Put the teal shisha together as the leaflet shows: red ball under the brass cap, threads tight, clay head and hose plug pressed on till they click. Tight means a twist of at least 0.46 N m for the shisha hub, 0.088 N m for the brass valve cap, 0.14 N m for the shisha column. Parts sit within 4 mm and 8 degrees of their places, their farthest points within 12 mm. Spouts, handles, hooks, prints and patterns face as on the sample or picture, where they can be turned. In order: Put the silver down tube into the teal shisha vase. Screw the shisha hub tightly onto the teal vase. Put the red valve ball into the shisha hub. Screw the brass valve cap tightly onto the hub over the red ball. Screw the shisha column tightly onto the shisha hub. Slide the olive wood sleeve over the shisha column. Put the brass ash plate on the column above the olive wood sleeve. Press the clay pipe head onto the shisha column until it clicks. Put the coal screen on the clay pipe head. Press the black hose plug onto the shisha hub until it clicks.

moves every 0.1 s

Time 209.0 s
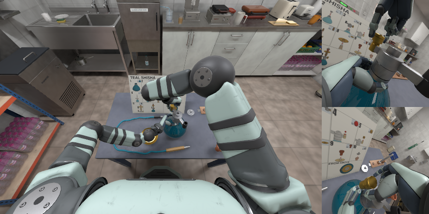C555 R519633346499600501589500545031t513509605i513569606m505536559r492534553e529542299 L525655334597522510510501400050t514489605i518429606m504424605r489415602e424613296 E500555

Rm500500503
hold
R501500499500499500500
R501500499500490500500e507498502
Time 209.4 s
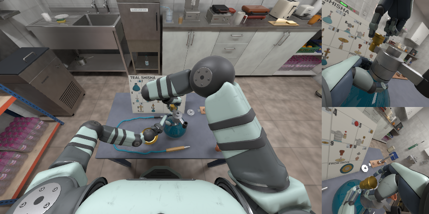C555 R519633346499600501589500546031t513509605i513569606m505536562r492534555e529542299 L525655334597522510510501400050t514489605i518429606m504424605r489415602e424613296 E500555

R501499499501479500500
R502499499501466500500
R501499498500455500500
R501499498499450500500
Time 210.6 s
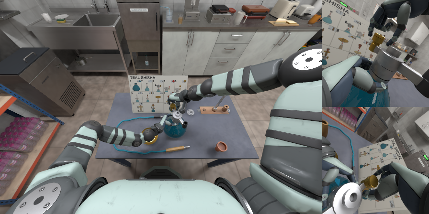C555 R519633346500600500421500561031t513509605i513569606m505536562r492534555e576535297 L525654335597523510510501400050t514490604i518429606m504424605r489415602e424613297 E500555

R499499500500447500500
R500500499500448500500
R500500498500448500500
R500500498500448500500
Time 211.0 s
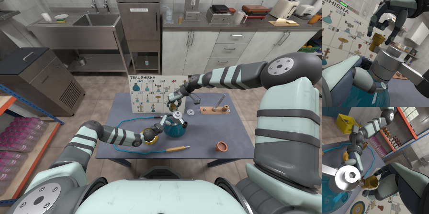C555 R519633346500600501401500487031t513509605i513569606m505536562r492534555e571542302 L525654334597523510510501400050t514490604i518430606m504424605r489415602e424613296 E500555

R500499498500447500500
R500499498500448500500
R500499498500448499500
R500500498500449499500
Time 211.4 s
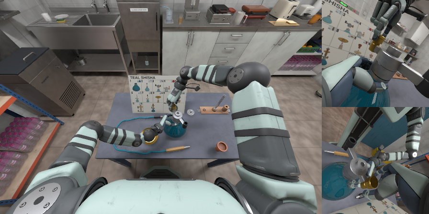C555 R519633346500600501440501420031t513509605i513569606m505536562r492534555e556552308 L525654334597522510510501400050t514490604i518430606m504424605r489415602e424613296 E500555

R500499498500449499500
R500499498500448499500e462522502
R500499498500448500500 Lt497473494m500509499r500506501
R500500498500449500500
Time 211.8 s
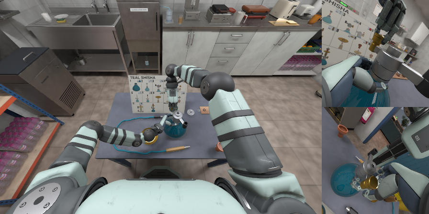C555 R519633346500600501514501401031t513509605i513569606m505536562r492534555e541560309 L525654334597522510510501400050t514490605i518429606m504424605r489415602e424613296 E500555

R501500499500449499500
R501499498500456499500
R500499498500467500500e481505495
R501499498500481500500
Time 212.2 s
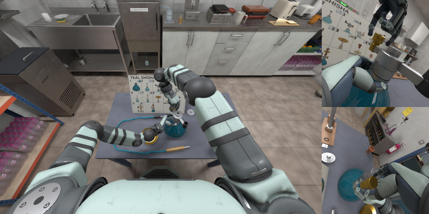C555 R519632346500600501572500431031t513509605i513569606m505536562r492534555e529561306 L525655334597522510510501400050t513489605i518429606m504424605r490415602e425613296 E500555

R501500498500493500500
hold
hold
R501499498500500500500
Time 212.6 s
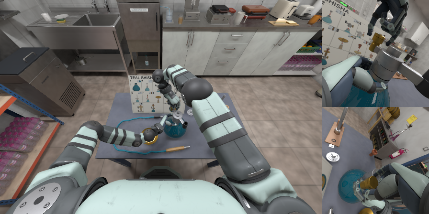C555 R519633346500600501576500435031t513509605i513569606m505536562r492534555e528562306 L525655334597522509510501400050t513489605i518429606m504424605r490415602e424613296 E500555

Rt500504500i500496500
Rt500505500i500495500
Rt499505500
Rt499504500i499495500
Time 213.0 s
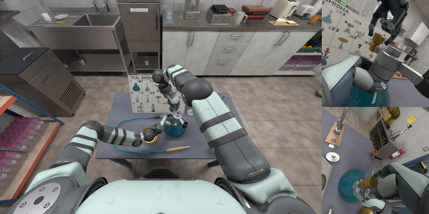C555 R519633346500600501576500436024t513514605i513565606m505536562r492534555e528562306 L525655334597522509510501400050t513489605i518429606m504424605r490415602e425613296 E500555

Rt500504500i500495500
Rt500504500i500494500
R501500498500502500500t500505500i500494500
R501500498500510500500t500505500i500494500
